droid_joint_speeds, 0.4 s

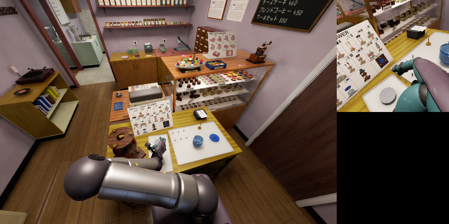R joints -70 64 -35 134 45 -38 97, 458 92 241, 68 30 -67, 43 -90 2, 96, tips 15 -12 123, 23 104 125, 6 106 126, -10 40 66, -21 39 59. Torso joints 909. Base. Camera 20 131 978, 68 -22 -70, -30 -95 0

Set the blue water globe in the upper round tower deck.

[0.69, -0.24, -0.20, -0.07, -0.68, 0.49, -0.34, 0.00, 0.000, 0.000, 0.000, 0.000, 0.000, 0.000, 0.000, 0.000, 0.000, 0.000, 0.000, 0.000, 0.000, 0.000, 0.000, 0.000, 0.000, 0.000, 0.000]
